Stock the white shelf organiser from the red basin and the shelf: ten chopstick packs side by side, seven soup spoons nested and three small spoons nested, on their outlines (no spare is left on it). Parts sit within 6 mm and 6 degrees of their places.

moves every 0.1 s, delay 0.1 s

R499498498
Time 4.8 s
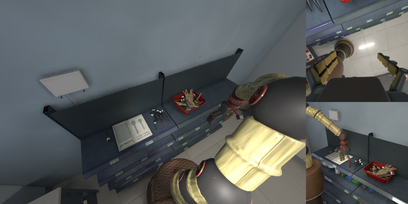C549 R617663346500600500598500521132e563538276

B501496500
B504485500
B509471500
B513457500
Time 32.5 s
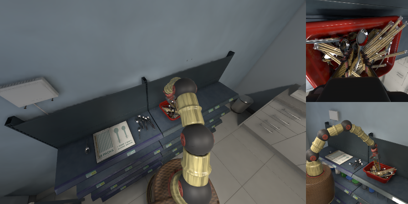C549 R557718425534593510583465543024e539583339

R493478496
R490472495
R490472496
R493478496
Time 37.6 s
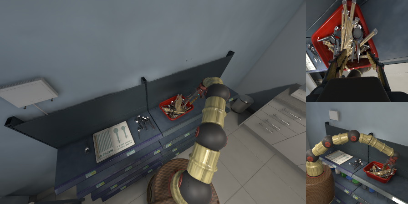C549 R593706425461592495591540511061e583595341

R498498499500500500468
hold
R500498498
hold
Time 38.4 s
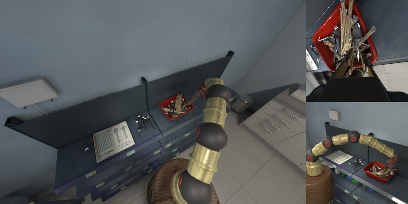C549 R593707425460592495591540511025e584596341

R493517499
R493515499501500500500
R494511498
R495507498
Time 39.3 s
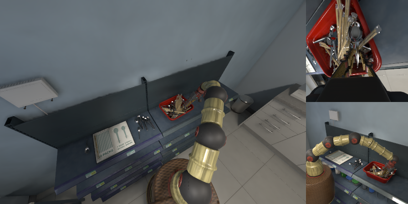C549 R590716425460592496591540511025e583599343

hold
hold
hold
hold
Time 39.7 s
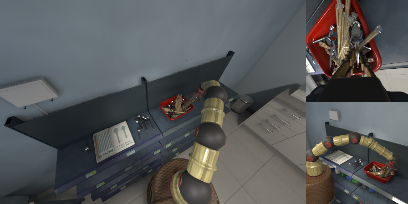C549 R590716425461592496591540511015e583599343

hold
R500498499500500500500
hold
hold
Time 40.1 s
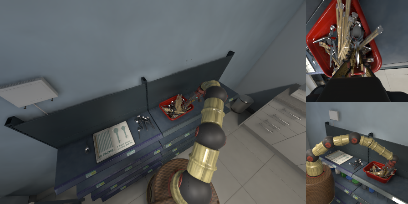C549 R591716425460592495591540511014e583599343

R498493502503500500500
R498486505506500500500
R498474504505500496500
R499465500502501489500
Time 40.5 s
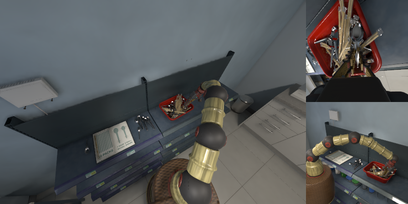C549 R590713426461592500591539514014e582594340

R497456498500501479500
R493455496499500473500
R478459493500497476500
R462469488500494483500
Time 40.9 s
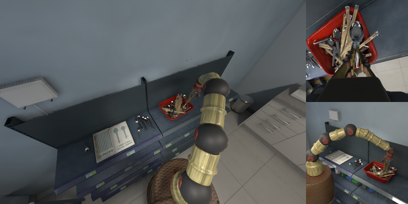C549 R588696426489599501599511513014e567576334

R447483482500491491500
R437493478499489497500
R433497477499488500500
R432497477500488501500
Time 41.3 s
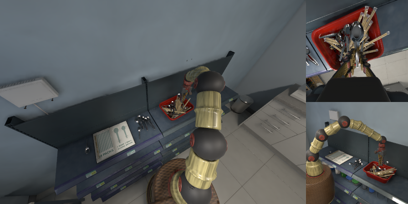C549 R567690419501600501596499527014e553566327

R431497477500488501500
R433497477499488501500
R440497480499489501500
R450498483500491501500
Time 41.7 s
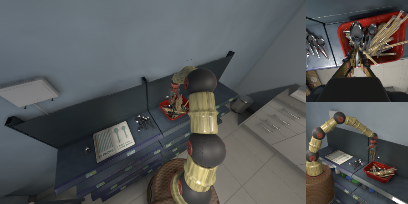C549 R539689410501600501590499543014e541561321

R464499487500494501500
R477497491500496501500
R489498495
hold
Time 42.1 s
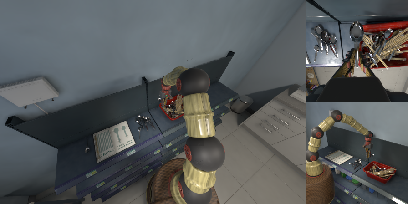C549 R525689405501600501586499550014e537559319

hold
hold
hold
hold
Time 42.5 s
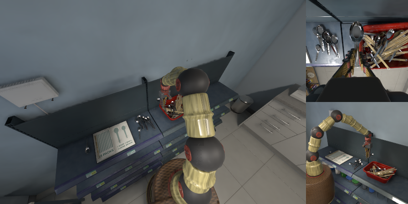C549 R525689405500600501586499550014e536559319

R502498499
hold
hold
hold
R493500494
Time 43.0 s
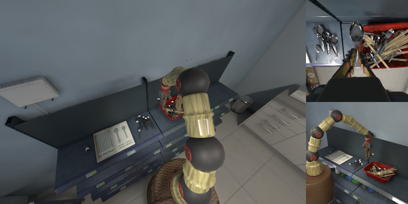C549 R525689405500600501586499550014e536559319

R483503488
R471505482
R462506477500499500500
R453509472
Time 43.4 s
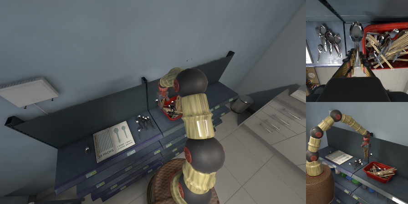C549 R516691400500600501586499550014e531558316

R447511469
R444511467
R444510467
R444511467
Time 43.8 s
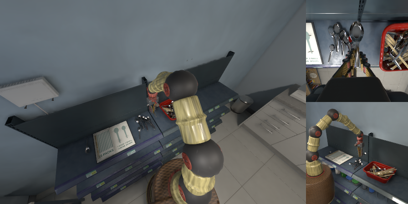C549 R494696388501600501586498551014e521558312

R445511468
R445512467
R445511467
R444511467
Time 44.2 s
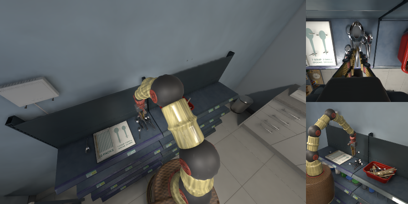C549 R471702375501600501586498551014e509560308

R444511467
R444511467
R444510467
R445510468499500502500
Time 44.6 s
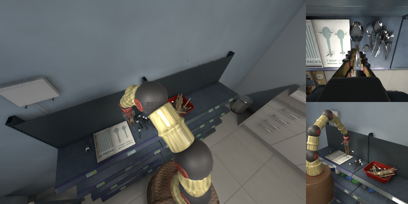C549 R447707361501600501586498551014e496565304

R447510469
R454510473
R462510478
R474513484
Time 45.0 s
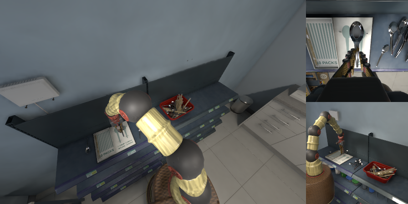C549 R427712349501600500586499551014e485571301

R485515490
R494516496
R498514498
R500508499
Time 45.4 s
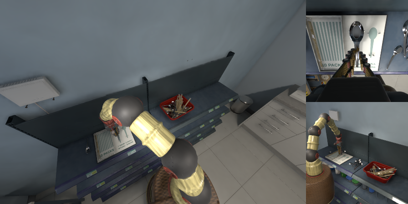C549 R420719346500600500586500551014e480576301

hold
hold
hold
hold
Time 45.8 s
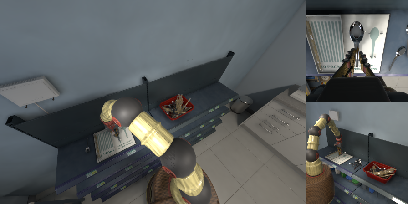C549 R420721346500600500586500551014e480576301

hold
R502498500
hold
hold
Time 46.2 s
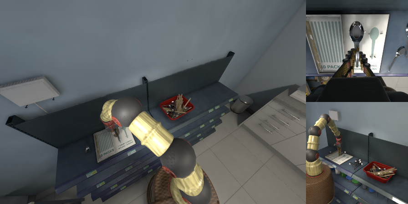C549 R420721346500600500586500551014e480576301

hold
R501500499501500497500
R501503499501500495500
R501510499501500496500
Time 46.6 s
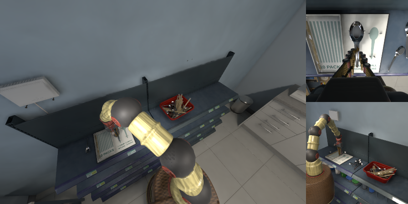C549 R420722346504600501586497551014e478578301

R501516499
R502518499501500500500
R502516499
R502512498
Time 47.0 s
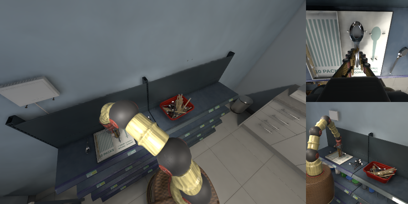C549 R420729346505600502586495551014e476583303

R501507499500500500510
R501502500
hold
hold
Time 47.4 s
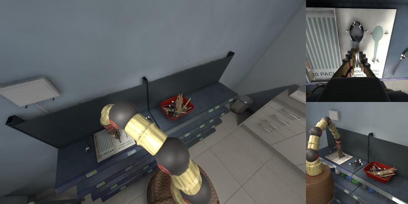C549 R420732346505600501586495551014e475584303

hold
R501498499
hold
hold
hold
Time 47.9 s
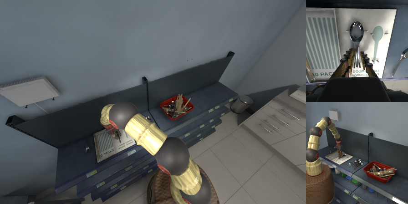C549 R420732346505600501586495551025e475584303

R502488499
R502477499
R506466502501502500500
R513463505501505500500
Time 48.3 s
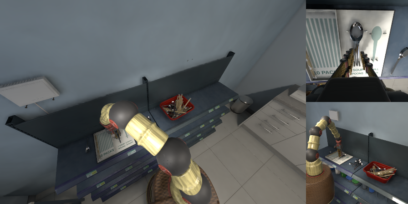C549 R421726346505600502586495551025e478579301

R526468512502515499500
R538478519503525499500
R546486524504531498500
R549488526505532498500
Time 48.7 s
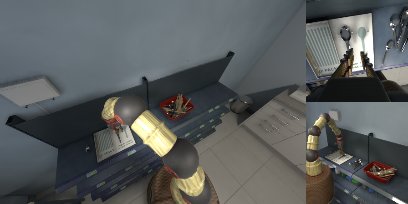C549 R432715352507600504596493526025e487571303

R549488527505532498500
R550489526505532498500
R550489525505532497500
R551489525505532497500
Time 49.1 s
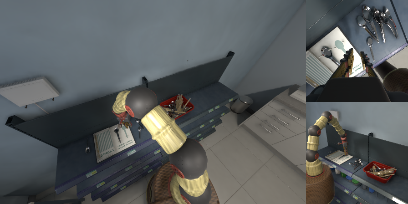C549 R452711363511599506597490480025e496567306

R550489526505532498500
R550489527505532498500
R551489526505532497500
R550489526505532497500
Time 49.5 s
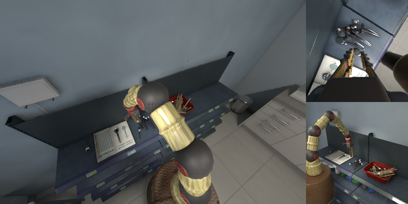C549 R472707375517598506578491438025e506565310

R550489526505531498500
R550488526505531498500
R550488526505532498500
R550489526505532497500
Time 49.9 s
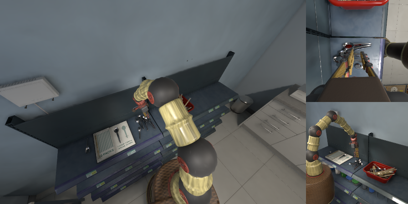C549 R492703386521598503541494409025e515564315

R550490526505532497500
R550489526505531498500
R550491526504529498500
R551493526503526497500
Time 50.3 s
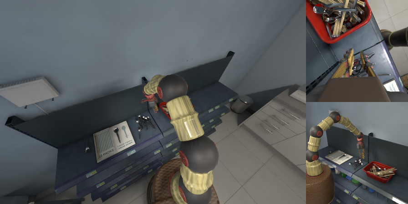C549 R513699397524597499496499400025e524566321

R554497528502523497500
R556502529501519497500
R549512525501512498500
R538521518
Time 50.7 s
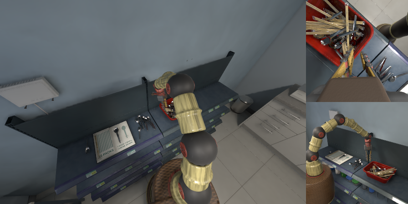C549 R534700409526596492465502406025e533573331

R524524509
R514522503
R507519499
R505516498
